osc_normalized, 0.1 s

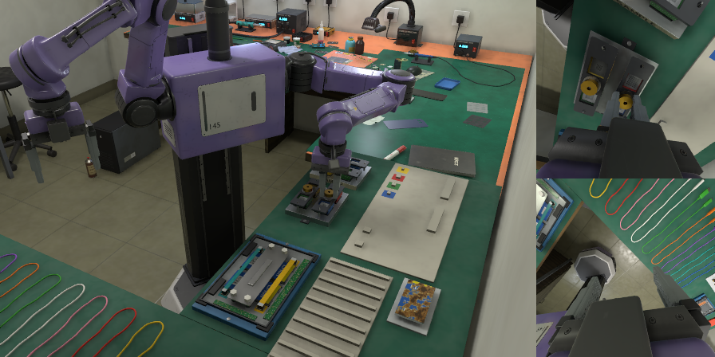R 366 -459 1090, 0 0 -100, 0 -100 0, 94. L 396 148 858, 0 0 -100, 68 74 0, 23. Base. Camera 1260 -489 1563, -75 39 -53, 47 88 -1

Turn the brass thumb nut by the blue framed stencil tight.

[0.000, 0.000, 0.000, 0.000, 0.000, 0.000, -1.00, 0.000, 0.000, 0.000, 0.000, 0.000, -0.326, 0.71, 0.000, 0.000, 0.000]
